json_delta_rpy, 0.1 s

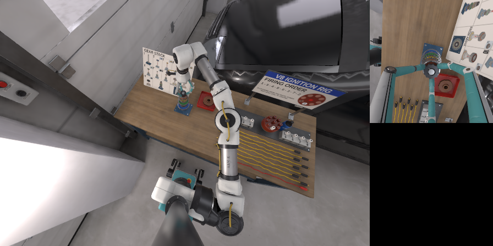R 622 202 219, 0 0 -100, 95 -31 0, 36, tips 0 -24 198, 22 11 199, -20 13 199. Camera 170 18 924, 33 13 -93, 35 -94 0

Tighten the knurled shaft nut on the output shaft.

{"arm": {"rotation": {"roll": 0.0, "pitch": 0.0, "yaw": -11.7}, "grip": 0.12, "thumb": {"thumb_x": 0.0, "thumb_y": 1.0, "thumb_z": -1.0}, "index": {"index_x": -1.0, "index_y": -0.5, "index_z": -1.0}, "middle": {"middle_x": 1.5, "middle_y": -1.0, "middle_z": -1.0}}}
